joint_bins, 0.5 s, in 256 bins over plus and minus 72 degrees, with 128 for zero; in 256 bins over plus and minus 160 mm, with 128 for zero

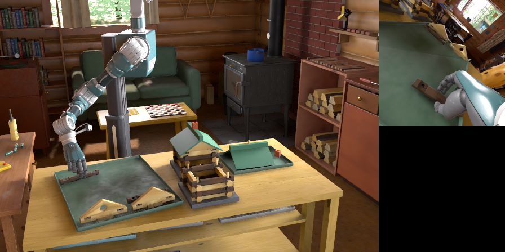R joints -49 -1 83 95 73 -56 -42, -91 -579 26, 1 -2 -100, 66 -75 2, 26, tips 15 26 124, 23 67 125, 7 67 126, -10 40 66, -21 39 60. Torso joints 780. Base. Camera 612 -2088 810, -14 93 -34, 99 14 -2

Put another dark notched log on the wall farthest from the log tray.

128 128 128 127 128 128 127 55 129 131 128 128 125 128 128 123 128 128 128 128 128 128 128 128 128 128 128
